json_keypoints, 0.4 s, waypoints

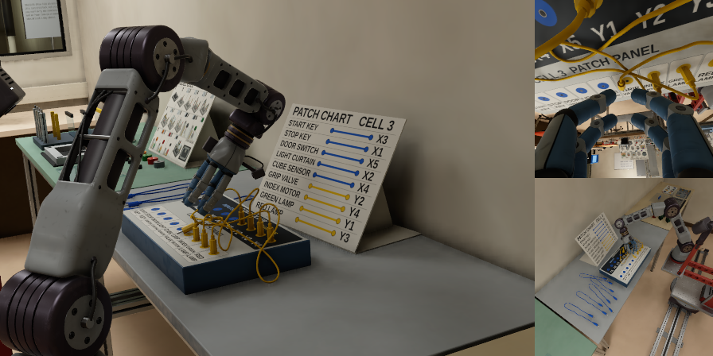R 678 361 120, -60 12 -79, -25 -97 4, 18, tips 18 -17 147, 18 17 146, -18 17 147, -18 -17 146. Base. Camera 203 -1000 510, 42 88 -23, 90 -44 -6
{"arm": {"points": [750.4, 346.5, 215.0, 683.2, 379.6, 119.3, 673.6, 343.2, 120.9], "thumb": [18.4, -16.7, 146.7], "index": [18.4, 17.0, 146.5], "middle": [-18.4, 17.1, 146.6], "ring": [-18.4, -17.0, 146.5]}, "base": [0.0, 0.0, 0.000]}

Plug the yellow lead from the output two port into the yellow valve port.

{"arm": {"points": [731.9, 347.1, 192.2, 667.0, 383.1, 96.0, 657.6, 346.6, 96.1], "thumb": [18.4, -15.9, 146.8], "index": [18.4, 17.1, 146.4], "middle": [-18.4, 17.2, 146.5], "ring": [-18.4, -17.1, 146.4]}, "base": [0.0, 0.3, 0.000]}
